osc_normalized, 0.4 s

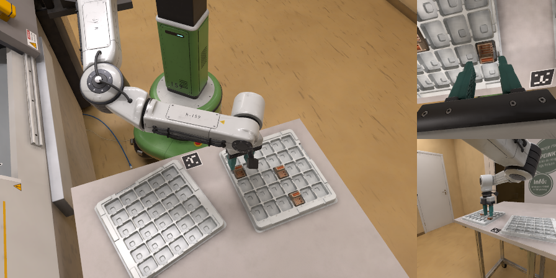R 521 490 56, 0 0 -100, 70 -71 0, 40. Camera 1007 598 856, -53 -23 -82, -40 91 1

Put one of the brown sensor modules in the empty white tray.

[0.007, 0.003, -0.128, 0.000, 0.000, 0.000, 0.14]
